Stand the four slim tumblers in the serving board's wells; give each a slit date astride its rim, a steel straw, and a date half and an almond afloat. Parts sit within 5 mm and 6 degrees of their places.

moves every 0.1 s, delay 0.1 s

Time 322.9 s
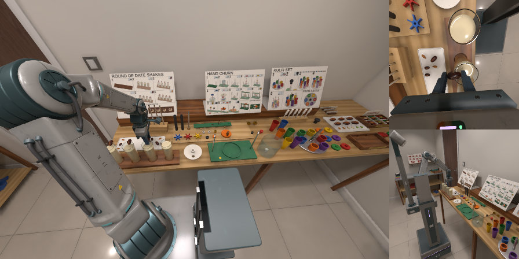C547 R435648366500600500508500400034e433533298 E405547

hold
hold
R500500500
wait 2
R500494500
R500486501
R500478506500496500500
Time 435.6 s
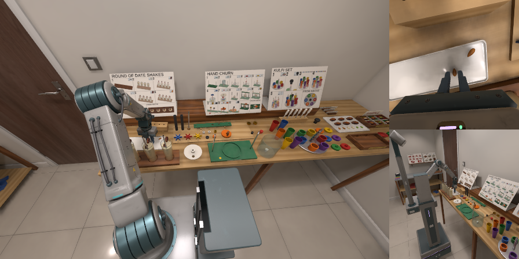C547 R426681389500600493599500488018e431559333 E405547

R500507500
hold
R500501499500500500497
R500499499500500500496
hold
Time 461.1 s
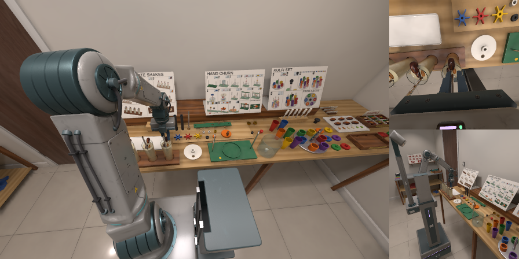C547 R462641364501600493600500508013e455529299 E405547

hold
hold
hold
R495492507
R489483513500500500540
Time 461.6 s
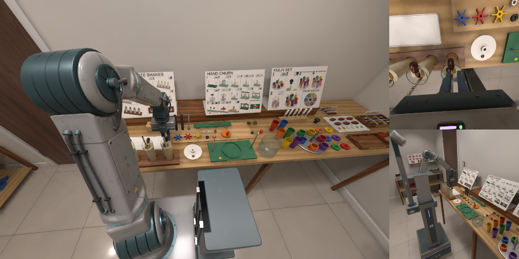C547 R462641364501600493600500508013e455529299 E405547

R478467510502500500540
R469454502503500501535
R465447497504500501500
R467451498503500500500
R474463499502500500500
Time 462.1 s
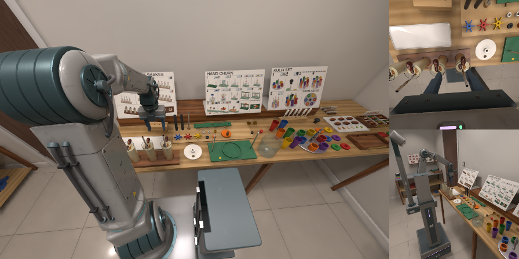C547 R450623367500600497600500508060e455526290 E405547

R483476499502500500500
R492488500
hold
hold
hold
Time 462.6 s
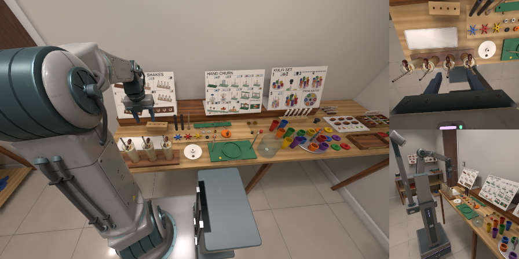C547 R441611367500600500600500508060e455524284 E405547

R492500499
R482500499
R473500498
R469500497
R473500497
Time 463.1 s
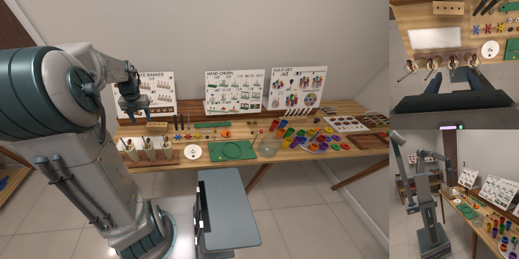C547 R435611366500600500600500508060e454525285 E405547

R482500498
R492500499
R498500500
hold
hold
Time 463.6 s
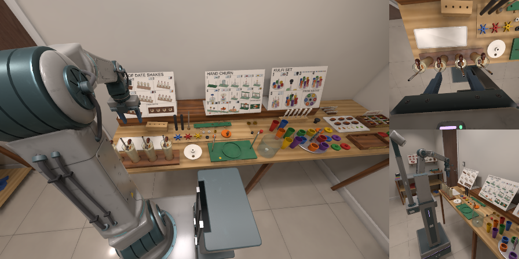C547 R427611365500600500600500508060e452525286 E405547

hold
hold
hold
hold
hold
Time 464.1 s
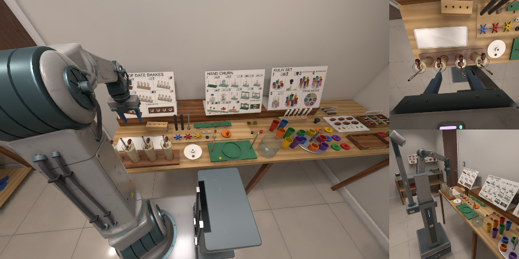C547 R427611365500600500600500508060e452525286 E405547

hold
hold
hold
hold
hold
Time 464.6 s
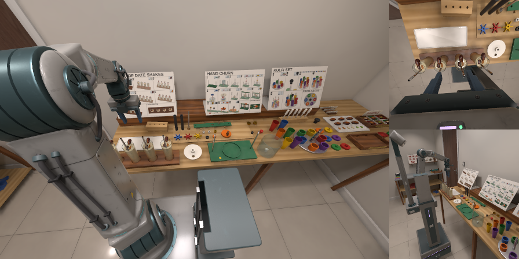C547 R427611365500600500600500508060e452525286 E405547

done
